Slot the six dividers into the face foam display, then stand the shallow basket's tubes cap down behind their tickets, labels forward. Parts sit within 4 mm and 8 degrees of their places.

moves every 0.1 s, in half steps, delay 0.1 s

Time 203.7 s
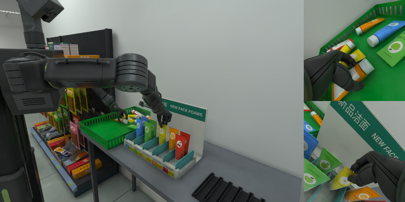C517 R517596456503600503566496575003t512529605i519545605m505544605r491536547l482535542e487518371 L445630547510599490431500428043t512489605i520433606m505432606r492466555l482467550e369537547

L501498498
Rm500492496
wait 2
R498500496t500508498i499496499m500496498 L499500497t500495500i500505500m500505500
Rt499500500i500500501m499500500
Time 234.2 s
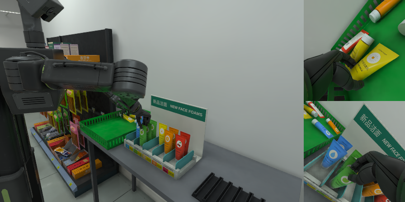C517 R490597452503600503569495572005t513531605i520548605m506548605r491536547l482535542e486521365 L446630567489599508437499422037t513486605i520436606m505437606r491466555l482467550e378537547

Rt500498500i500502500m500502500 Lt500496499i500504499m500503499
Rt500497500i500504500m500504500 Lt501487498i500507499m500505498r500500498l501500498
R498498496 Lt501478496i499510498m500507497
Rt500497500i500501500m500502500r500500501l500500501 Lt502476495i499511498m500509497r500500497
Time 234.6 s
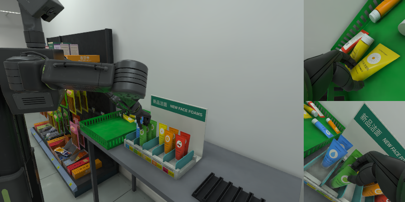C517 R490597452503600503569496572010t513528605i520551605m506551605r491536547l482535542e486522365 L446630567489599508437499422035t513487604i520438605m505440606r491466555l482467550e378537547

Ri500499500m500499500l500500502 Li499512497m500510496l501500498
Rt500499499m499499500r500498505l500499502 Lm500511496r500500498
Rl501498503 Lr500500498l500500498
Ri500501500m499501500r500500503l501498503 Lr500500498l500500498
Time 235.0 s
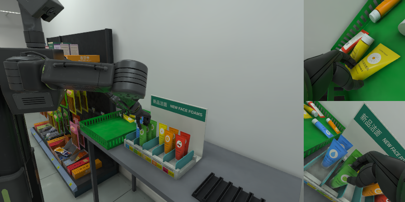C517 R490597451503600503569496572014t513526605i520552605m506552605r491535549l481534544e486522365 L446630567489599508437499422033t513485605i520439605m506440605r492466552l483467547e378537547

R498488496t500494500i500506500m500506500r500501503l500500502 L498486499
R495474494t500491500i500510500m500510500l500500501 L498470499m499510497r500500498l500499498
R493450495502502501500i500508500m500508500r500500502l500500501 L499444497
R492430497501508503500 L498422496
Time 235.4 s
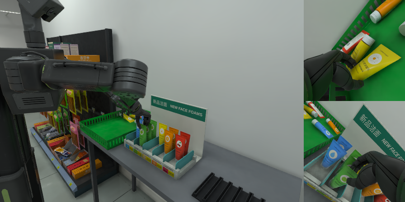C517 R490595451503600503569495573024t513521604i520557605m506557605r491535553l482533547e486521365 L446628567489599508437499423033t512485605i520439605m506440605r492467550l482467545e377536547

R498426506500516510500l501500501e498450506 L500402493498500499500t503477494r500499498l500499499
R504436519501526516500r500499501l501500501e500458524 L502390490498500496500
R510450531504534519500l500500501e502474533 L514398469495500487500
R514458536504538522500l500500502e501482540 L527416443490498476500
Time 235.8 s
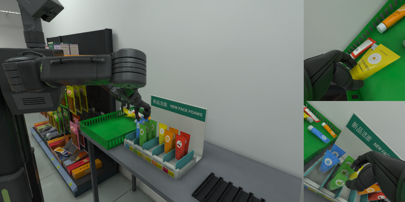C517 R489584452499600504575498567032t512517604i520562605m505562605r492535554l482533548e486513365 L447613566490599508437499422033t513485605i520439605m505440605r492466548l482466543e371530548

R514462536504540522500r500500501 L538438421484498467500
R512462535504540522500r500500501 L544450409483498461500r500499499l500499499
R512462535504540522500 L546458405482498459500
R509464536506538523500 L547462404482498459500
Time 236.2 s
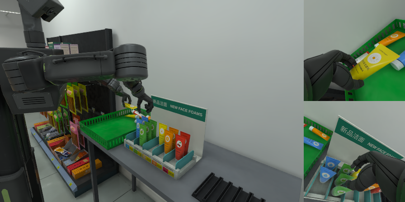C517 R492576460485599508589510545032t512517604i520562605m505562605r492534556l482533550e486510373 L454600553510600499438506422033t513485605i520439605m505440605r492465547l482465543e367527548

R511464537504538522500 L547464404481498457500
R512464535505538521500 L547464404481498457500
R512462535505540521500e495488543 L547464404481498457500e527512499
R512462535504540522500e492478543 L547464404481498457500
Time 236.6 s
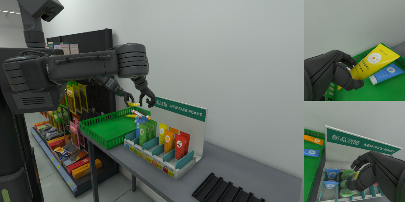C517 R494570467474595516595522524032t512517604i520562605m505562605r492534556l482533550e486509380 L464594537534593489442512420033t513485605i520439605m505440605r492465547l481464542e369529548

R512462535504540522500e489470544 L547464404482498459500
R512464535504538522500e487468547 L546466403481498460500
R510464534505538521500e484464547 L546466403481498457500
R510462534505538521500e485474546 L547466404481498457500
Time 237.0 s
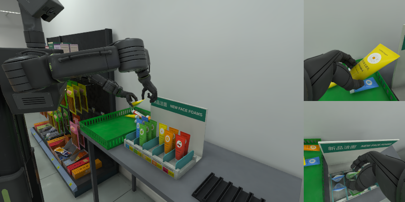C517 R496564474466591525594534501032t512517604i520562605m505562605r492534556l482533550e484503388 L473587520556581481447517417033t513485605i520439605m505440605r492465547l481464542e377533547

R510462534505540521500e486486544 L547466404481498457500
R510462534504540522500e485490546 L547466404482498459500
R510468531505536521500e484484545 L542472415483498464500
R509472526503530517500e484486537 L531478434488500472500
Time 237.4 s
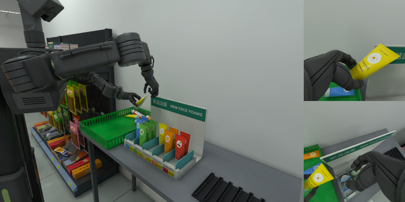C517 R497558480462586534588545483032t512517604i520562605m505562605r492534556l482533550e482501394 L481582506572564475452520415033t513485605i520439605m505440605r492465547l481464542e385540545

R506480516502520511500e489492526 L520484458493500483500
R500488507 L508492479497500491500e511520491
hold
hold
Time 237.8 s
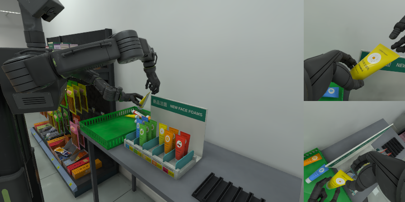C517 R499554484461582541580552472032t512517604i520562605m505562605r492534556l482533550e480499399 L486579497580553472455521413033t513485605i520439605m505440605r492465547l481464542e391545542

hold
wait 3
R499500494 L497498498
hold
hold
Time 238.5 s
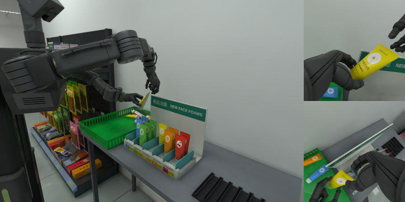C517 R499554484461582541580552472032t512517604i520562605m505562605r492534556l482533550e480499399 L486579497580552471455522413033t513485605i520439605m505440605r492465547l481464542e391546542

hold
R493512503502500501500t500501500i500499500m500499500
R487526508502498501500t500504500i500495500m500495500
R481536513
R481534513503498499500t500504500i500495500m500495500
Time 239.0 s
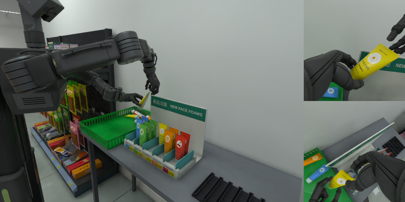C517 R498557485460582541580553472027t513519604i520559605m505559605r492534556l482533550e480501400 L486579497580552472455522413033t513485605i520439605m505440605r492465547l481464542e391546542

R486524510t500504500i500495500m500495500
Ri500495500m500495500
Rt500503500i500495500m500495500
Rt500503500i500495500m500495500
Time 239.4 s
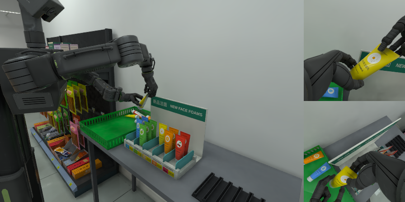C517 R496561487460582541580553473018t513523604i520554605m505553605r492534556l482533550e480503401 L486579497580552472455522413033t513485605i520439605m505440605r492465547l481464542e391546542

Rt500504500i500494500m500495500
Rt500504500i500494500m500495500
Rt500504500i500494500m500495500
Rt500504500i500494499m500495500
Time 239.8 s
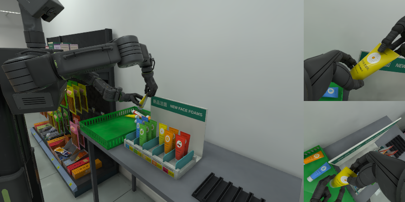C517 R496561487460582541581553473008t513527604i520547606m505547605r492534556l482533550e480503401 L486579497580552471455522413033t513485605i520439605m505440605r492465547l481464542e391546542

Rt500502499i499498499m500499499
Rt501508497i499496498m500498498r500500498l500500499
Rt501514495i498495497m499496497l501500498 Lt501488498i499506499m500505499
Rt501514495i498493497m499495497r500500497 L497498498t499500500i500501500m500501500
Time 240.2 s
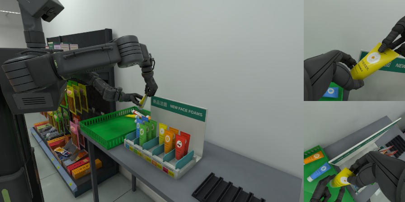C517 R496561487460582541581553473005t513527604i520545606m506545605r492534555l482533550e480503401 L486579497580552471455522413033t513485605i520439605m505440605r492465547l481464542e391546542

Rm499494497l501500498 Lt500501500i500499500m500499500e494510498
Ri498492497r500500498l501500498 L496498499t500501500i500498500m500498500
Rr500500498l500500498 L487492501t500501500i500498500m500497500
Rr500500498l500500498 L475484505t500502500i500497500m500497500
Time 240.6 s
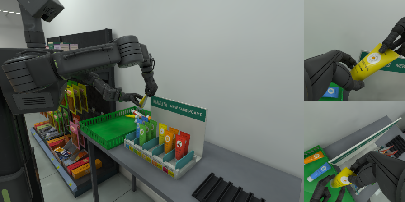C517 R496561487460582541581553473004t512529604i520545605m505545605r492534552l483533547e480503401 L485579497580552472455522413038t513487605i520436605m505438606r492465547l481464542e389547542

R499498494500498500500 L463482515504500505500t500503500i500496500m500495500r500500501l500501503
R499496487499494497500t502513496r500500498l500500498 L458488529507500515500t500501500i500497500r500501505l500501502
R500494478498488492500 L463504540509500526500r500501504l501502505
R502492465497478486500 L479526544513500534500l500501502
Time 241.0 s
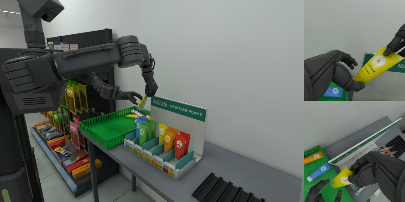C517 R496561487460582541581553474004t512529604i520545605m505545605r492534550l482533545e480503400 L480577500579555473455522414044t513489605i520433605m505433606r492465548l481465544e384544544

R505492455497470483500r500501498l500501499e507478461 L492542546516498540500r500500504l501502503
R505490447496464481500e509476452 L502550546516498543500l501501502
R506488443496462478500 L505552545516498543500r500500504l501501502
R502488441496460478500 L505552545516500543500
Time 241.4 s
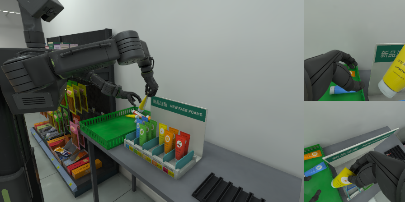C517 R497560480462586533589544487004t512529604i520545605m505545604r492535548l482534543e481499394 L478583509564573478451518415044t513489605i520433605m505432606r492466553l482468548e382539546

R502488441496460478500 L502552546518500544500l500500501
R502490441496460478500 L502552546518498544500
R504488442495460475500m500495498r500501499l500501500 L502552546518498544500e543494494
R505488440495460475500 L504552547516498543500e547494491
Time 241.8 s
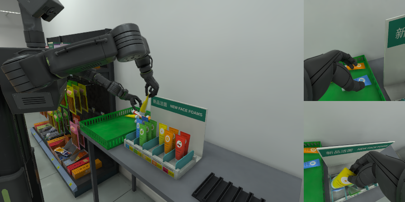C517 R498558469469592522595530511004t512529604i520544605m505545605r492535548l482534543e483496380 L478595518540591488447512416044t513489605i520433605m505432606r492466556l482468549e388538545

R502490441496460478500 L505552545516498543500
R503490439496460478500e496488439 L507552546516498543500
R502490441496460478500 L505554545518498541500
R502488441494460477500 L505554545518500541500
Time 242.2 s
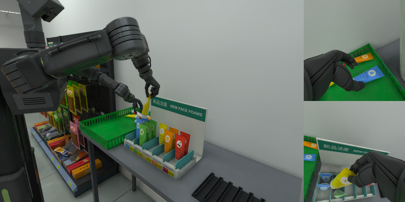C517 R499557460477596514594518531004t512529604i520544605m505545605r492536547l482535543e483494372 L478604526519598496445507417044t513489605i520433605m505432606r492466556l482468549e394538544

R502490441494462477500 L503552541516500540500
R502490441496462478500 L504544537515500535500
R504494442496460478500 L502530526512498525500
R504502445496460478500 L501516513
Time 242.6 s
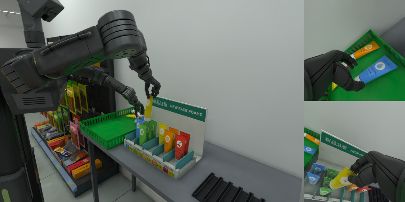C517 R500556450489599507586506552004t512529604i520544605m505545605r492536547l482535543e481493360 L478613534494600505444501417044t513489605i520433605m505432606r492466556l482468549e402540540

R506520453495464479500
R510540468497472483500e498522467
R515560486498480489500e507530493
R518578503e515536513 L498498499500500500500
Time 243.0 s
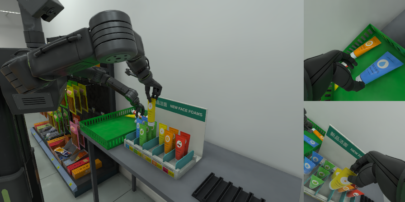C517 R502558442500600504572497569004t512529604i520544605m505545605r492536547l482535543e480496350 L478615536489599508445500417044t513489605i520433605m505432606r492466556l482468549e405541539

R518588513
R519592518
R516590519
R515582517
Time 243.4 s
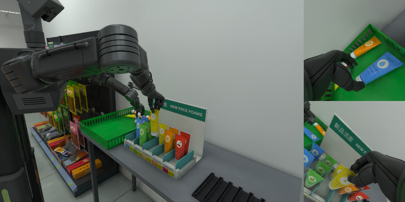C517 R506573443502600503569496572004t512529604i520544605m505545605r492536547l482535543e483503354 L478615536488599508445500417044t513489605i520433605m505432606r492466556l482468549e405541539

R512566514
R508546510
R504528505
hold
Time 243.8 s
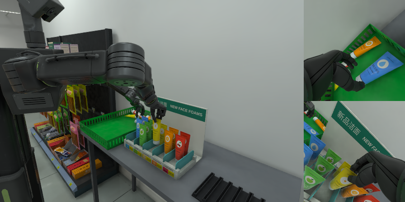C517 R509586446502600503569496572004t512529604i520544605m505545605r492536547l482535543e485512358 L478615536489599508445500417044t513489605i520433605m505432606r492466556l482468549e405541539

hold
hold
hold
hold
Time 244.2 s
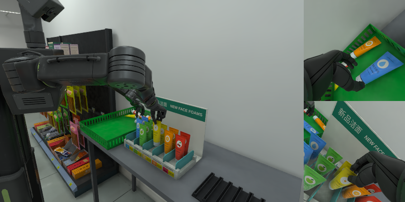C517 R509587446502600503569496572004t512529604i520544605m505545605r492536547l482535543e485513359 L478615536489599508445500417044t513489605i520433605m505432606r492466556l482468549e405541539

hold
R500498500
hold
hold
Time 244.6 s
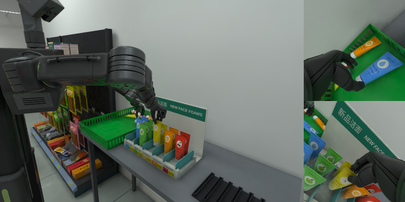C517 R509587446502600503569496572004t512529604i520544605m505545605r492536547l482535543e485513359 L478615536489599508445500417044t513489605i520433605m505432606r492466556l482468549e405541539

hold
R499502502 L501510503500504500500
R499506504i499494498m500494497e503500514 L503524507500506500500
R501516506500502500500 L503540509500508500500
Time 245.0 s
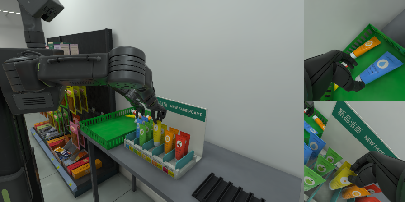C517 R509588447502600503569496572004t512529604i520545605m505545605r492536547l482535543e485513360 L479617536489599508444500417044t513489605i520433605m505432606r492466556l482468549e405541538

R501524506 L502548508500508500500
R501530503 L501550506
R499532502 L500546500
R498528499 L498540499e515516486
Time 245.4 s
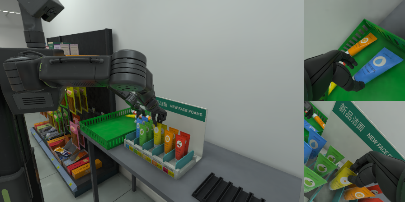C517 R510592448502600503570496572003t513529604i520545606m506545605r492536547l482535543e486515361 L479624538488599508441500419044t513489605i520433605m505432606r492466556l482468549e406544537

R499524497 L498532496
R499516497 L498520499
R498510499
hold
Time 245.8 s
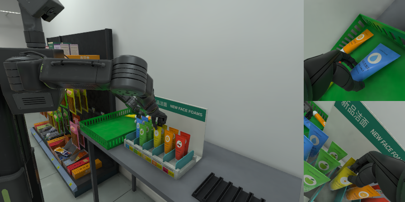C517 R510596448502600503570496572003t513529604i520545606m506545605r492536547l482535543e486519362 L479630538489599508441500419044t513489605i520433605m505432606r492466556l482468549e407547535

hold
R497500498
hold
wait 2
Rt501507498i499497499m499497499 L498500499t500495500i500505500m500506500
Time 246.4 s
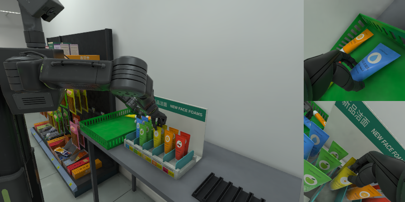C517 R510597448502600503570496572003t513529604i520545606m506545605r492536547l482535543e486519362 L479630538489599508441500419044t513489605i520433605m505432606r492466556l482468549e408547535

Rt501500500i500499500m500499500
R496500495t500499500i500501500m500501500 Lt500495500i500505500m500506500
R495500494t500499500i500502500m500502500 Lt500499500i500506500m500506500
R495500494t500498500i500503500m500503500 Lt500495499i499503499m500503498
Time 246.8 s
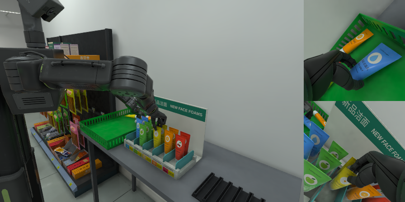C517 R509597448502600503570496572006t513527604i521546606m506546605r492536547l482535543e486519362 L479630538489599508441500419036t513486605i520437606m505438606r492466556l482468549e408547535

R495498494t500498500i500503500m500503500 Lt501486498i499505499m500506498r500500498l500499499
Rt500498500 Lt501477495i499508498m500508497l501500498
R497498498t500499500i500505500m500504500r500500501l500500501 Lt502477494i499509498m500509497r500500497l501500498
Rt500501500r500497503l500499503 Lt501477494i499511498m499511497l501500498
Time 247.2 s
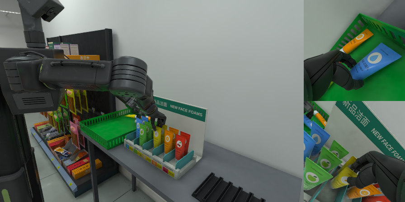C517 R509597447502600503570496572012t513525604i521549606m506549605r492536547l482535543e486519361 L479630538489599508441500419033t513484605i520438605m505439605r492466554l483467548e408547535

Rr500498505l500499502 Lr500500498l500500498
Rr500499504 Lt501479494r500500498l500500498
Rt500501500i499500500l500500501 Lm500512496r500500498l500500498
R497490498t500495500i499505500m499505500r500500502 L498490499
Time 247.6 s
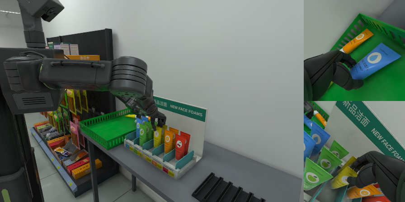C517 R509597447502600503570496572014t513526604i521553606m506552605r492534552l481534545e486519361 L479630538489599508441500419033t513484604i520438605m505439606r492466551l483467546e408547535

R495476494t500491500i500509500m499509500l500500501 L497476498r500500498l500499498
R488454496500504500500r500500502l500500501e498468496 L497452498
R482434502501508506500m500505500r500500502l501499503e497452501 L497426501t502478495r500500498
R475432519500516510500l501499503e500456514 L497406498
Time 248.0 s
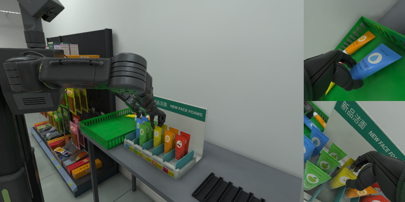C517 R508592447502600503571496571030t513518604i520561606m505561605r492534554l481534547e486517360 L479625538489599508441500419033t513484604i520438605m505439605r492466549l482466544e407545536

R468446539502526518500e503470541 L495394494498500496500
R463466553501534523500l500500501 L490404483496498488500r499499499l500499500
R463478560502536526500 L483428471493496475500
R462480561501538527500 L480452459490492466500
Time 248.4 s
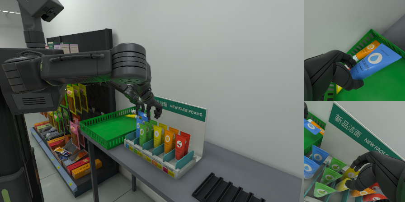C517 R503583453492600504581504559032t513517604i520562606m505562605r492534555l482533550e486511365 L478609536493600507441502419033t513484605i520438605m505439605r492466548l482466543e402538541

R461482563501538527500 L477472452489492460500
R462482561503538527500 L475482448488490458500
R462482561503538527500e495498570 L475488448488492458500
R463482560503538527500e494502569 L475490448488492458500
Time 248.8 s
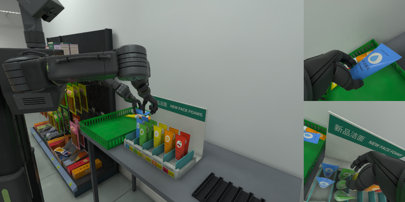C517 R496580465477597509590518539032t513517604i520562606m505562605r492534555l482533550e486511377 L475604528517599501447510416033t513484605i520438605m505439605r491465548l482465543e394538544

R463482560502538526500e491502569 L475490448488492458500
R462482559502538526500 L475492448488492458500
R462482559502538526500 L475492448486492456500
R461482560503538527500 L477492450488492458500
